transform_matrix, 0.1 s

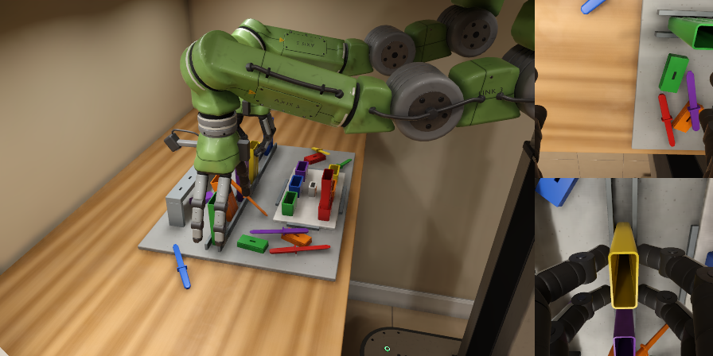R 558 -45 104, 1 1 -100, -100 0 -1, 16, tips 18 -16 146, 18 16 146, -18 16 146, -18 -16 146. L 516 289 142, 0 0 -100, 0 -100 0, 126, tips 18 74 147, 18 -74 147, -18 -74 147, -18 74 147. Base. Camera 297 865 549, 21 -85 -49, -97 -24 0
right matrix: -0.004 -1.000 0.005 0.558 -1.000 0.004 0.005 -0.045 -0.005 -0.005 -1.000 0.104; gripper: 0.016; thumb: 0.018 -0.016 0.146; index: 0.018 0.016 0.146; middle: -0.018 0.016 0.146; ring: -0.018 -0.016 0.146
left matrix: 1.000 0.000 -0.002 0.516 0.000 -1.000 -0.001 0.289 -0.002 0.001 -1.000 0.142; gripper: 0.126; thumb: 0.018 0.074 0.147; index: 0.018 -0.074 0.147; middle: -0.018 -0.074 0.147; ring: -0.018 0.074 0.147
base: 0.000 0.000 0.000

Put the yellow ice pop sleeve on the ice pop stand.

right gripper: 0.000; thumb: 0.018 -0.002 0.139; index: 0.018 -0.005 0.136; middle: -0.018 -0.006 0.136; ring: -0.018 0.005 0.136
left matrix: 1.000 0.000 -0.003 0.517 0.000 -1.000 0.000 0.289 -0.003 0.000 -1.000 0.141
